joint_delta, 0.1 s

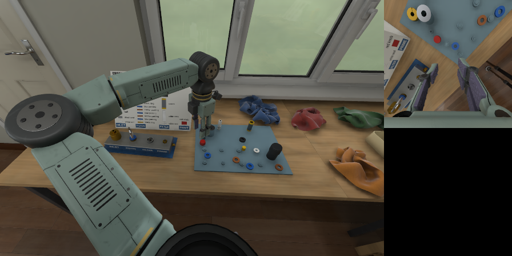R joints -69 109 81 111 69 91 -1, 661 81 904, 0 0 -100, -68 -73 0, 44. Torso joints 587. Base. Camera 237 19 1320, 70 16 -69, 22 -98 0

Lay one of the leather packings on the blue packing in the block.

R567497499513500496361500
